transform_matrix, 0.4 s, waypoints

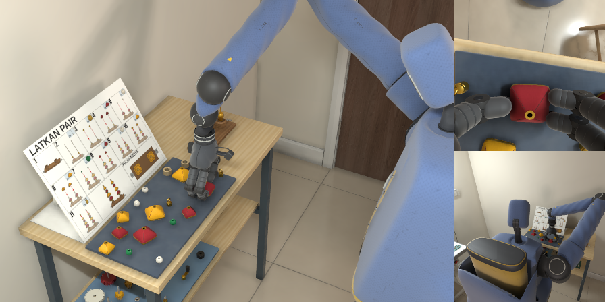R 666 -4 788, 0 1 -100, -9 100 1, 42, tips 0 -33 159, 15 31 160, -15 31 160. Base. Camera -3 1176 1945, 36 -71 -60, -89 -46 1
matrix: -0.996 -0.089 0.002 0.666 -0.089 0.996 0.006 -0.004 -0.003 0.006 -1.000 0.788; gripper: 0.042; thumb: 0.000 -0.033 0.159; index: 0.015 0.031 0.160; middle: -0.015 0.031 0.160
base: 0.000 0.000 0.000

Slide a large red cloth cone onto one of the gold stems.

matrix: -0.998 -0.068 0.000 0.700 -0.068 0.998 0.006 -0.080 0.000 0.006 -1.000 0.905; gripper: 0.027; thumb: 0.000 -0.029 0.157; index: 0.015 0.027 0.159; middle: -0.015 0.028 0.159
